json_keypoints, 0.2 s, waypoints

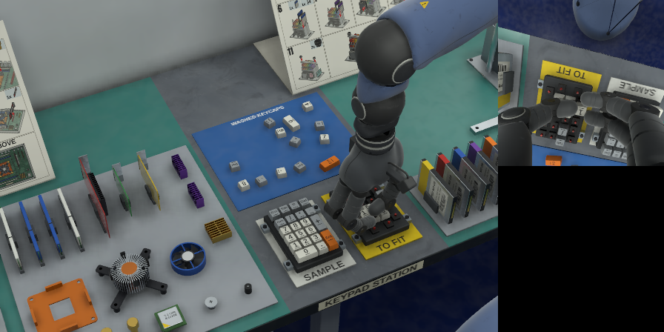R 583 4 896, 0 -1 -100, -29 96 -1, 6, tips 0 -16 159, 15 8 159, -15 16 161. Camera -237 438 1964, 67 -19 -72, -31 -95 -3
{"arm": {"points": [583.0, 4.8, 1015.9, 586.9, -8.4, 896.0, 579.2, 16.4, 895.8], "thumb": [0.0, -16.4, 159.0], "index": [15.2, 8.5, 158.6], "middle": [-15.2, 15.7, 161.1]}}

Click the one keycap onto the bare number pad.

{"arm": {"points": [583.4, 5.5, 1003.7, 585.9, -4.7, 883.8, 580.5, 14.5, 883.7], "thumb": [0.0, -12.6, 156.9], "index": [15.2, 8.2, 158.4], "middle": [-15.2, 11.0, 158.5]}}
